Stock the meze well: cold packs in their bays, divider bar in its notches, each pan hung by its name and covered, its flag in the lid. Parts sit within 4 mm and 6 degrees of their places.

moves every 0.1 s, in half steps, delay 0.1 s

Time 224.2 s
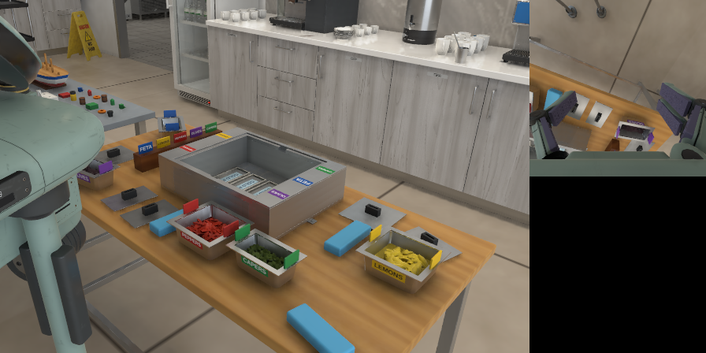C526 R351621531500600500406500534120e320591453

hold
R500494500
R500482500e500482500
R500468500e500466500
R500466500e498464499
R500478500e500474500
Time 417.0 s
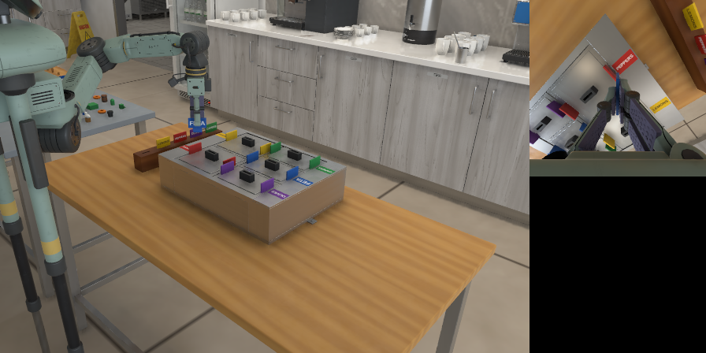C526 R454629612499600500498500600003e371585641

R600488448499540497500e609498475
R597490448501538498500e603502469
R595492449501538498500e600504462
R596496450501538498500e597506456
R600498448499540497500e596510450
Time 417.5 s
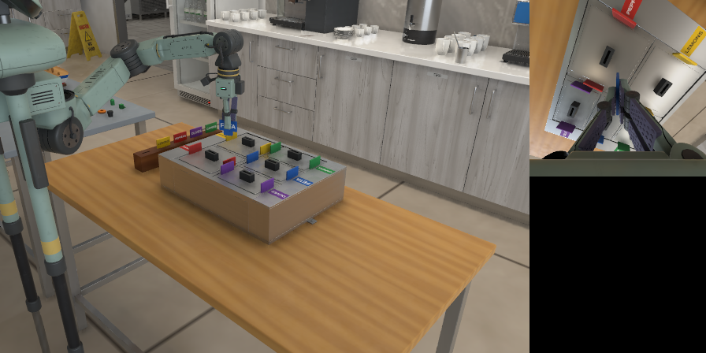C526 R480626597499600500534501594003e400585631

R600504448499538497500e593512443
R596508450501538498500e589512436
R589514455501536498500e579516437
R577518462500530496500e563510443
R558526473500522496500e540508459
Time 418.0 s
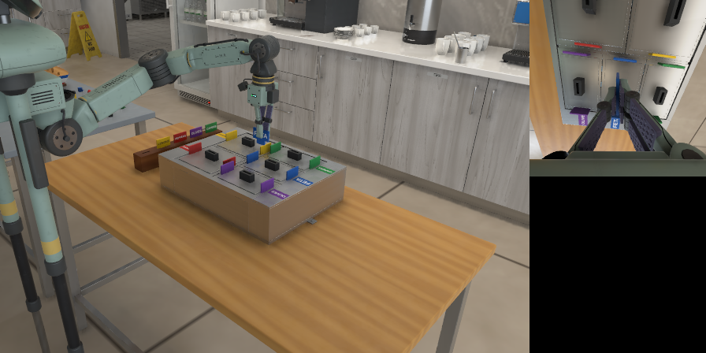C526 R504628583498600499563501578003e423589614

R537532483501514498500e525512476
R518530495501506498500
R506520502
R501508503
hold
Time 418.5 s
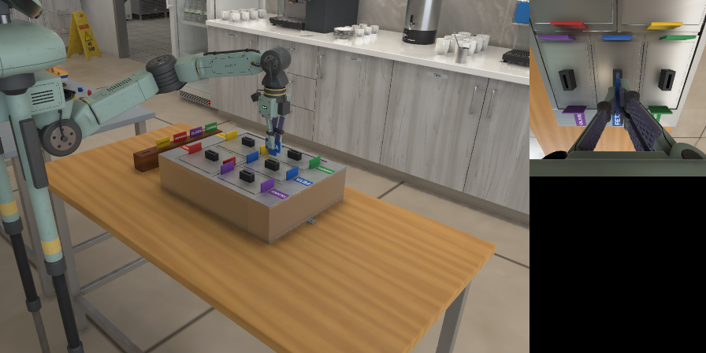C526 R510634581500600500568500573003e426591611

hold
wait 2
R500510500
R498522499498500499500
R497528501
R500526500
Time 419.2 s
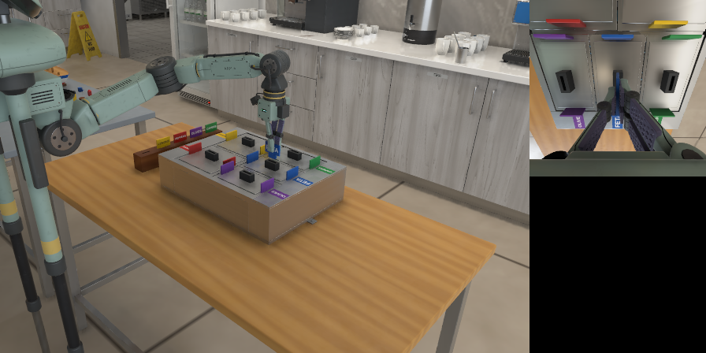C526 R509638581500600499568500573003e426593613

R500522500
R500522500
R500518500
R500514500
hold
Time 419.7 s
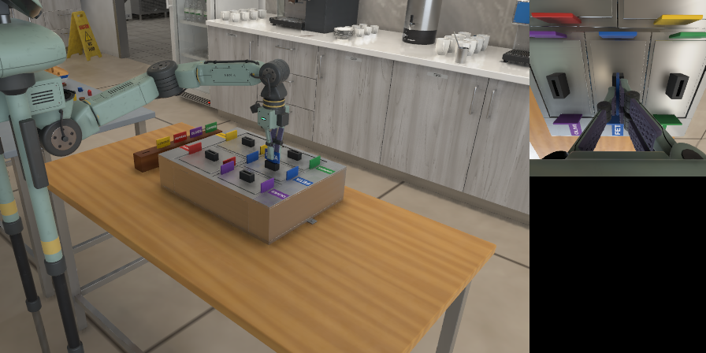C526 R509643581500600499568500573003e426596614

hold
R500506500500502500510
R500504500500502500508
hold
hold
hold
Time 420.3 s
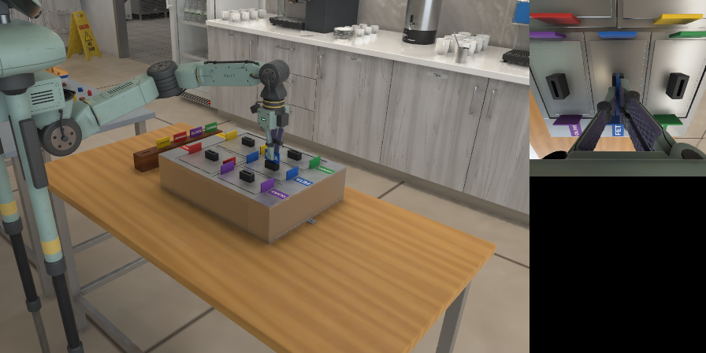C526 R509643581500600500568500573003e426596614

hold
R500500500
hold
hold
hold
R500490500e498488496
